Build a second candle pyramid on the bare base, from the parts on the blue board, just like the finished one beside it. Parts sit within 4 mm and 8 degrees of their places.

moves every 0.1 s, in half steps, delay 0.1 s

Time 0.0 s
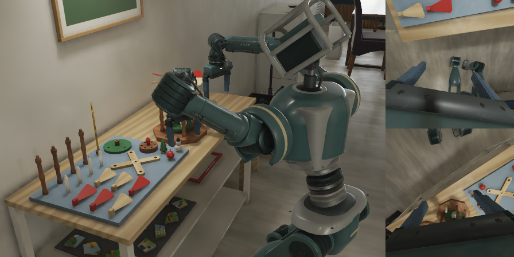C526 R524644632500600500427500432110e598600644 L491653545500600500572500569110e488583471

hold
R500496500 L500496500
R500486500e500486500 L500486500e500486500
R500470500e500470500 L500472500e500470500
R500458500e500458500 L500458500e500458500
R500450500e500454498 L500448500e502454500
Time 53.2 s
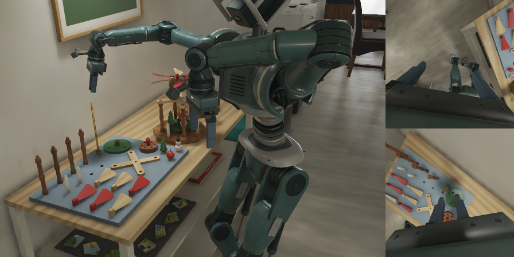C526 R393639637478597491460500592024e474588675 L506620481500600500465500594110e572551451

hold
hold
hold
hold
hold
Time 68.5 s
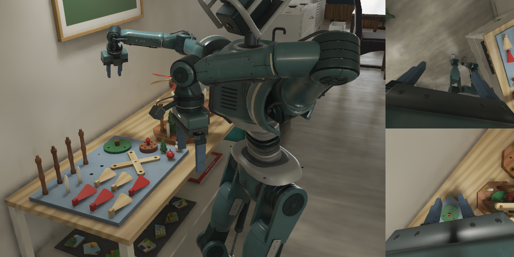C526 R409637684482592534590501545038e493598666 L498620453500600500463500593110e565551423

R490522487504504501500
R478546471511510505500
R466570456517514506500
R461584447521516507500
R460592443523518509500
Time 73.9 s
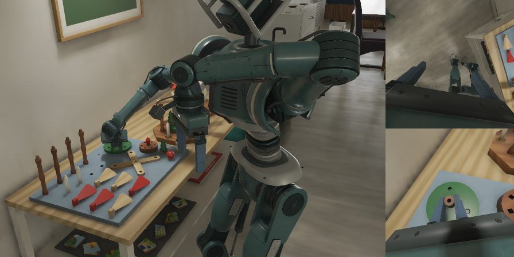C526 R410703650491565575599500512020e467626643 L497620454500600500463500593110e565551423

R447406450500456500500
R441394451500444500500
R447386466500436500500
R458382483500432500500
R467380496500432500500
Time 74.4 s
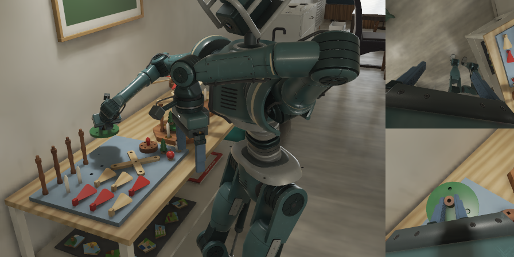C526 R399677640462565566587500550020e470614651 L497620453500600500463500593110e565551423

R475382507500432500500
R482382516498432500500
R487382522498432500500
R491384523500432500500
R493392523500438500500
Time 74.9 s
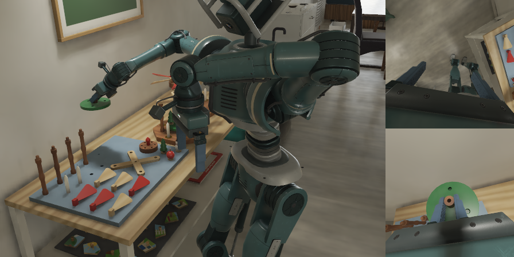C526 R393646642431566531541500591020e491593665 L498620454500600500463500593110e565551423

R493402521500444500500
R494408519500446502500
R496410519500448502500e525492503
R496412519500450500500e506514503
R498418516500450500500e492516501
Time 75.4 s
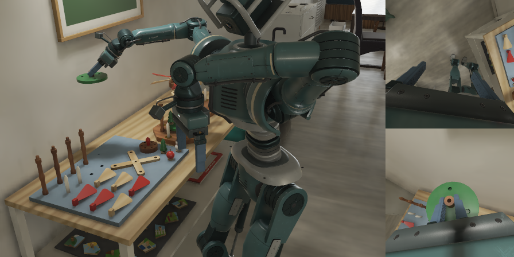C526 R391620647425565493491500600020e506584668 L498620454500600500463500593110e565551423

R500426512500454500500
R501450508500468502500
R500478500
hold
hold
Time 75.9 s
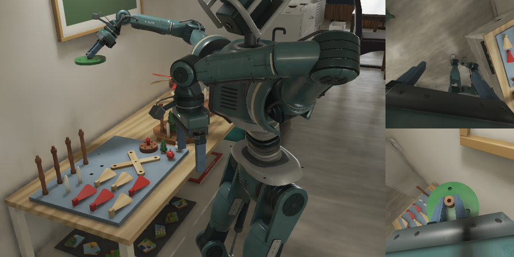C526 R391604651430565469460500592020e502588668 L498620454500600500463500593110e565551423

hold
B498497497
B492492490
B485484482
B478478474
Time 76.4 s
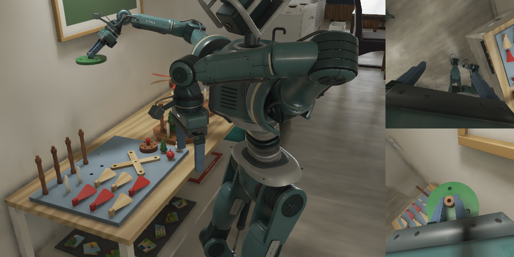C526 R393605653430565471461500592020e504587670 L497620455500600500464500593110e564551425

B473472468
B470469464
B469467462
B469468462
B470470464
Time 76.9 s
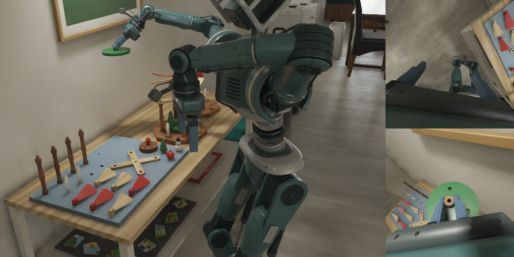C526 R415605690427565479472500596020e527587693 L495620481500600500475500597110e558551442

B474473469
B480479475
B486486483
B493493491
B498496496
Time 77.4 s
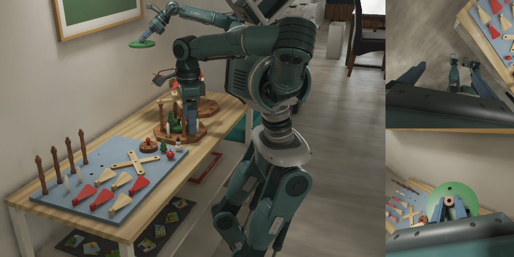C526 R439605720425565486483500598020e551587711 L497620504500600499485501599110e555551459

B498493494
B494486488
B490479480
B487473475
B485469471
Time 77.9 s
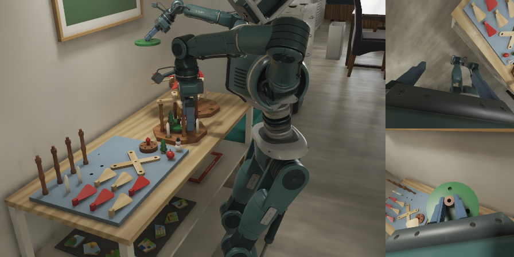C526 R446605730425565490486500599020e557587718 L496620512500600500489500599110e552551465

B483467469
B482465467
B483465468
B484467469
B486471472
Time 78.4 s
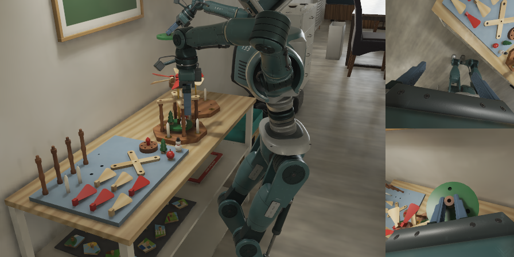C526 R471605762424565498498500600020e580587736 L495620539500600500500500600110e546551486

B488475476
B490480481
B493486486
B496493493
hold
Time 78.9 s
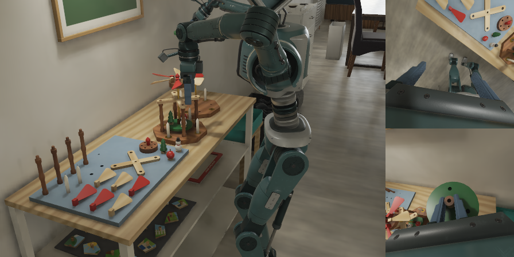C526 R491605783424565504506500600020e597587748 L497620559500600499509501600110e543551501

hold
hold
hold
R500504502500498500500
R498524502500484500500
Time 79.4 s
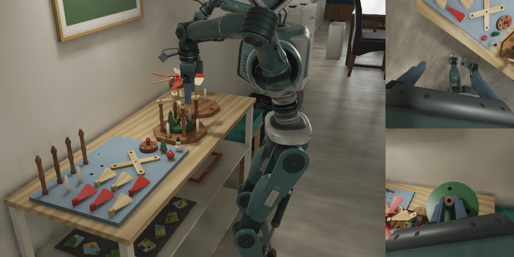C526 R491605783424565505506500600020e598587748 L497620559500600500509500600110e543551502

R498550502500468500500
R499578506500452500500
R499596508500442500500
R497606508502438500500
R499608506502442500500
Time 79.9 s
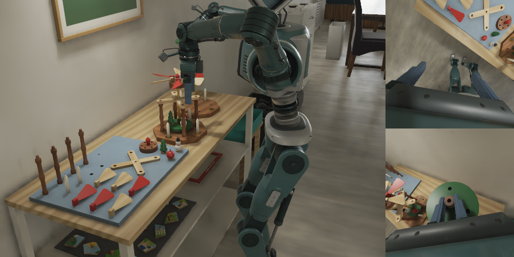C526 R491620784427565480474501597020e591592750 L497620559500600500509500600110e543551502

R500594502502464500500
R502574502502486500500
R504540501
hold
hold
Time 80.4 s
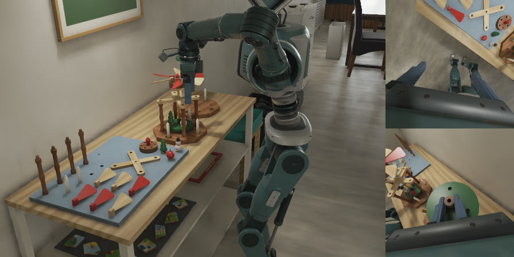C526 R491641785435565461448500586020e577599752 L497620559500600500509500600110e543551502

hold
hold
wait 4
R511500478
R524500455
R535500439
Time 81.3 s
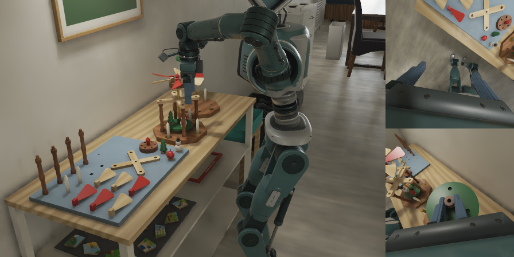C526 R491641784435565461448499586020e580598752 L497620559500600500509500600110e543551502

R536498435
R534500437
R531502446
R518502467
R506502487
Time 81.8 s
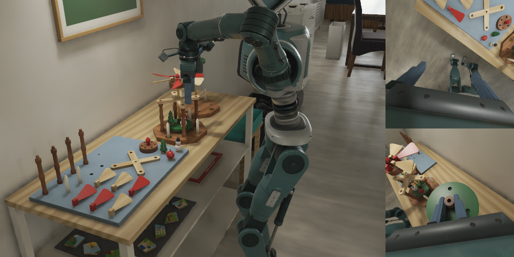C526 R500642768435566462449499586020e597588749 L497620559500600500509500600110e543551502

R499504496
R500506498
R502504498
R501504496
R499506496
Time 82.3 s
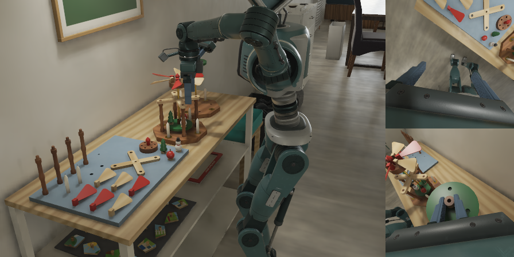C526 R501643766435565461448500586020e598587748 L497620559500600500509500600110e543551502

R499506496
R501506496
R501506496
R500506498
R500506500
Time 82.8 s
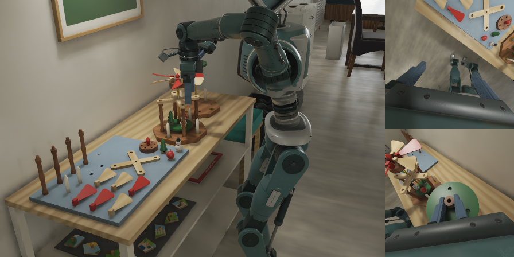C526 R501644765435565461448500586020e598587748 L497620559500600500509500600110e543551502

hold
hold
hold
R500512500
R500528498
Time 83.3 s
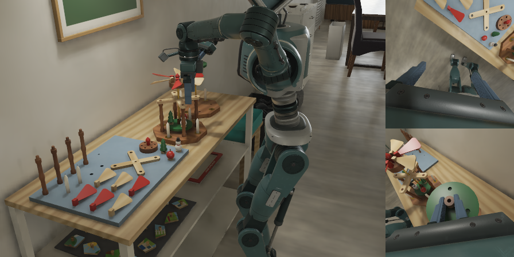C526 R501645765435565461448499586020e598587748 L497620559500600500509500600110e543551502

R500548498
R500560498
R500566500
R500568500
R500568500
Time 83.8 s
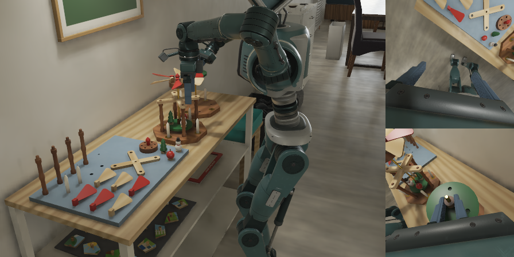C526 R501659765435565461448500586020e594590750 L497620559500600500509500600110e543551502

R500568500
R502566500
R502566500
R500568500
R500568500
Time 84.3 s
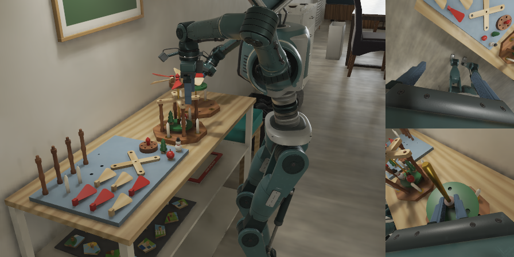C526 R501677764435565461448499586020e587596751 L497620559500600500509500600110e543551502

R500568500
R502568498
R502562498
R502554498
R500534498
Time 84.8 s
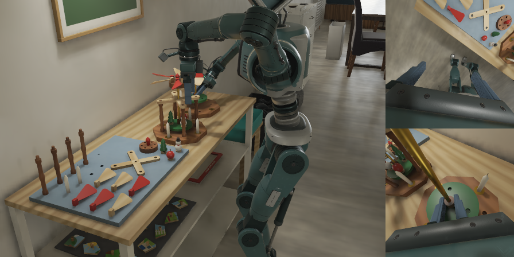C526 R501695765435565462449499586020e578605751 L497620559500600500509500600110e543551502

hold
hold
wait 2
R500500498498500500500
R500504500496500501500
R500508502496500502500
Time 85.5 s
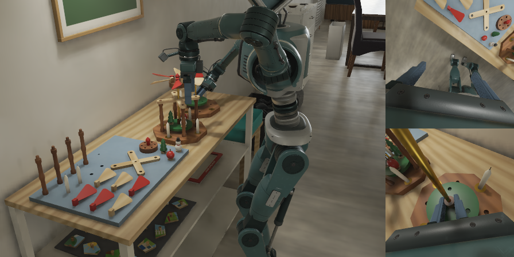C526 R501698765435565462449499586020e575608751 L497620559500600500509500600110e543551502

R500510502
R500510502
R500510500e488506500
hold
R500506498
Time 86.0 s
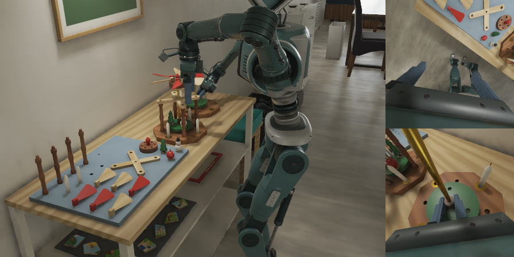C526 R501700765434564461449499586020e573610750 L497620559500600500509500600110e543551502

hold
hold
R500502500500500500500
hold
hold
hold
R500500500
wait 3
R500500500500500500512
hold
hold
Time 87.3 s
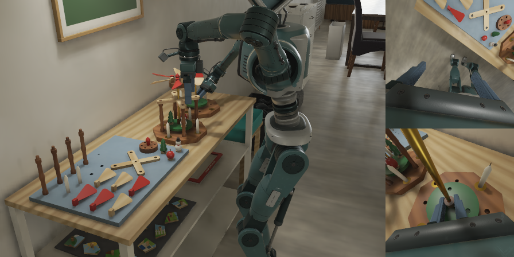C526 R501700765434564461449499586020e573610750 L497620559500600500509500600110e543551502

hold
hold
R513484506
R530460514500500500512
R541428523
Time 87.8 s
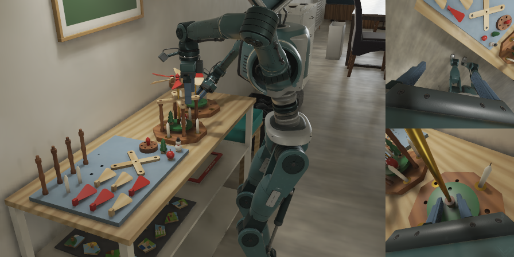C526 R502699766434564461449500586032e574609750 L497620559500600500509500600110e543551502

R543404523502500498500
R542390511505496491500
R538386495510490483500
R534386482515486474500
R533388476518486469500
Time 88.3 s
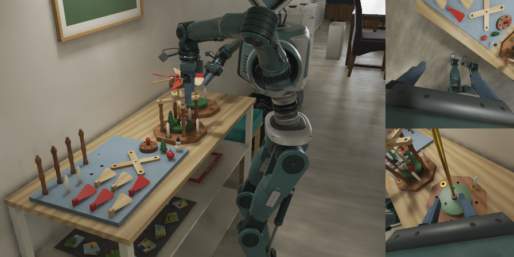C526 R513674769439569462446499584044e592592750 L497620559500600500509500600110e543551502

R533390474522486469500
R533390474522484469500
R531388474522484469500
R531388474522484471500
R527402476521486475500
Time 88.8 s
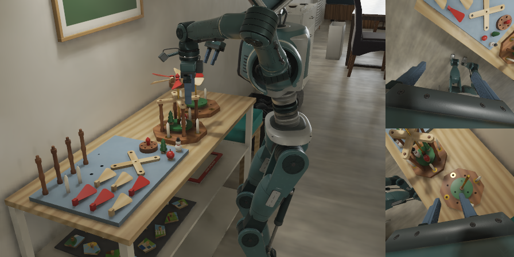C526 R522645762466590472435499576044e604574744 L497620559500600500509500600110e543551502

R520422483518490480500
R511454491509494489500
hold
R500500500500500500500
R500500500500500500500
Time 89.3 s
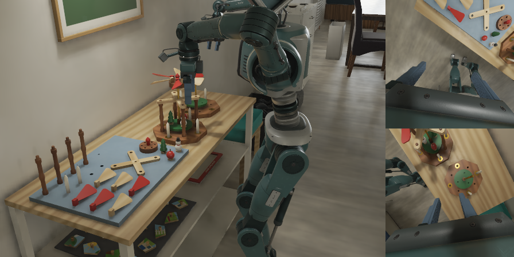C526 R527628758481597482430500571044e605565740 L497620559500600500509500600110e543551502

R500500500
B501502501
B503506502
B505512503
B507518505
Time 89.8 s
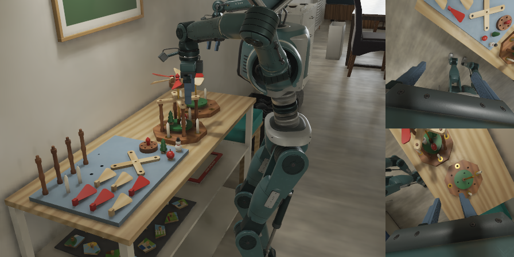C526 R526628758481597482429500571044e604565739 L497620558500600500509501600110e543551501

B509523506
B512527508
B513531509
B514534510
B515536510
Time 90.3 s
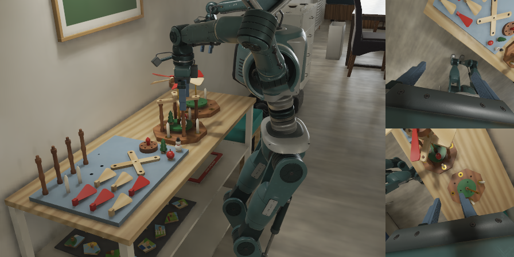C526 R516628744482597481428500569044e595565727 L492620544500600500506501600110e539551488

B516537510
B516537510
B515537510
B515536510
B514534510
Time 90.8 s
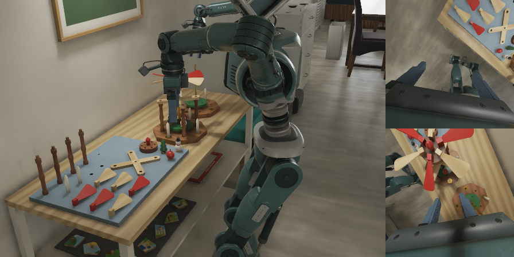C526 R501628723482597481425500566044e581565709 L484620522500600500502500600110e534551468

B513531509
B511527508
B509523507
B508518505
B506513503
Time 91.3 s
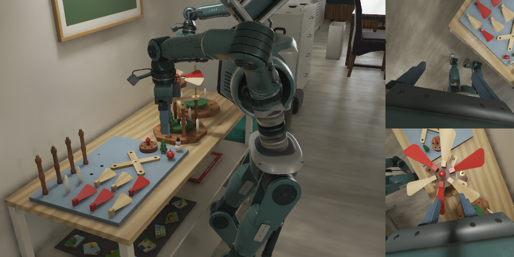C526 R490628705483597480423500564044e570565694 L480620503500600500499500600110e531551451

B503508502
B501504501
B502504502
B506509503
B510515505
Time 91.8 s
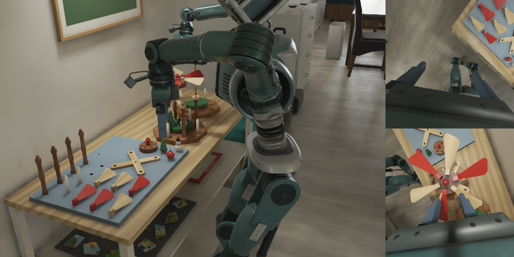C526 R487628700483597480423500563044e567565689 L479620499500600500498500600110e530551446

B513521507
B516526508
B518530509
B520533511
B521536512
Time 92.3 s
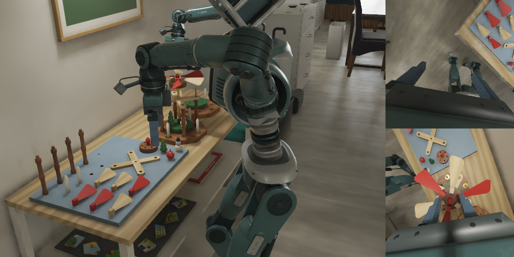C526 R477628687484597480421500561044e557565678 L473620485500600499496500600110e526551434

B522537512
B522537512
B522537512
B521535511
B520532510
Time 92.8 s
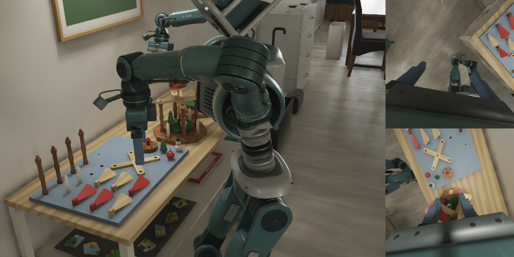C526 R460628663485597479418500558044e541565658 L466620462500600500491500600110e521551413

B518529509
B515526508
B512521507
B509515505
B506509503
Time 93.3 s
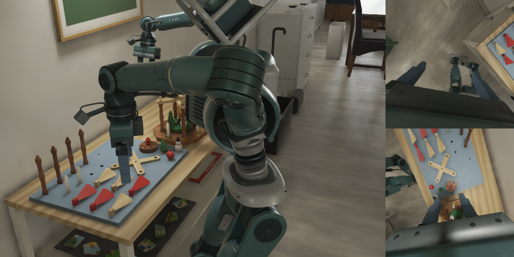C526 R448628644485597479417500555044e529565642 L460620443500600500488500599110e517551397

hold
hold
hold
hold
hold
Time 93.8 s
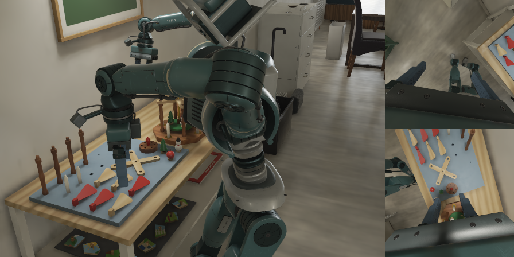C526 R446628642485597478416500555044e527565640 L460620441500600500488500599110e516551395

R514524496511494493500
R531552494524488485500
R545580490535484477500
R551596489543480476500
R551608489544480478500
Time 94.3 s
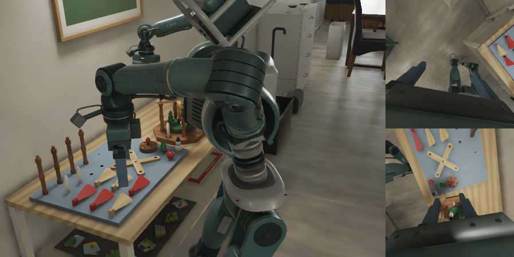C526 R452638641496600493413500549044e526562639 L459620441500600500488500599110e516551395

R545610490538482481500
R535612491530486486500
R528614494525488489500
R520616497519492493500
R514614498516494496500
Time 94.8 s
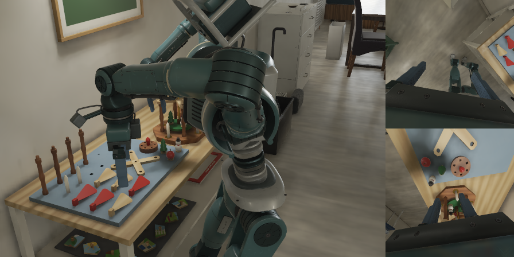C526 R462667639510596526406500535044e512566641 L459620441500600500488500599110e516551395

R508596499
R504572499
R500540500
R500514500
hold
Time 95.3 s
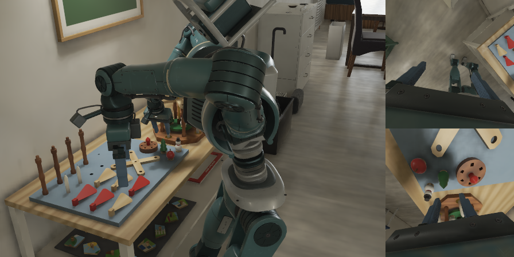C526 R465689638511594532405500532044e504584646 L459620441500600500488500599110e516551394

hold
hold
R500510482
R500524468
R502546471
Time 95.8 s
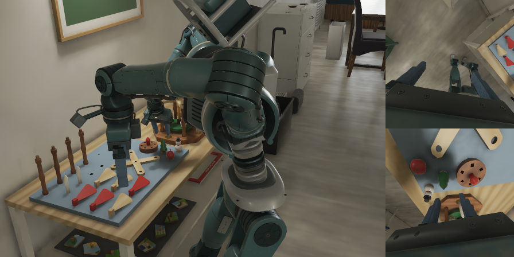C526 R465690637511594532405500532044e504585646 L459620441500600500488500599110e516551394

R500558486
R501556496
R502542500
R500522500
R500508498500500500460
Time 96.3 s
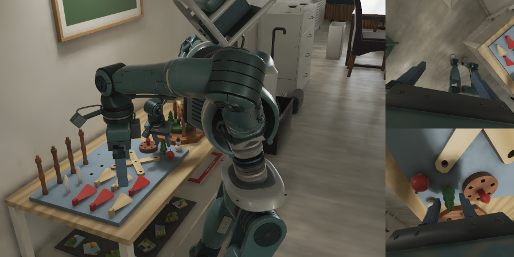C526 R465702633511594532405500532044e503599647 L459620441500600500488500599110e516551394

R500500500500500500460
R500500500500500500460
R500500500500500500466
R500500500
hold
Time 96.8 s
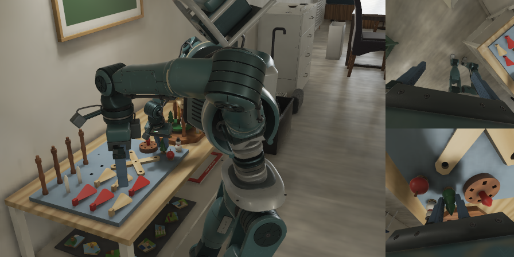C526 R465703633511594533405500532026e503600647 L459620441500600500488500599110e516551394

R500496500
R498474502500502500500
R496448502500508500500
R487430508500528500500
R475426513500550498500
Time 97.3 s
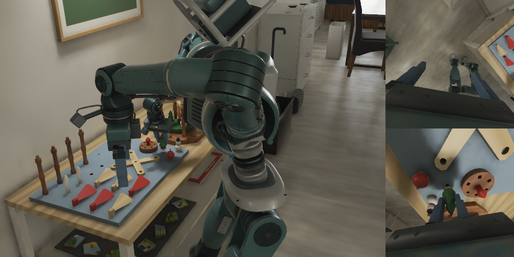C526 R464696634512594532407500537025e503595647 L459620441500600500488500599110e516551394

R470432516500564498500
R468440516500568500500
R468444516500568500500
R466444514500568500500
R466444514500566500500
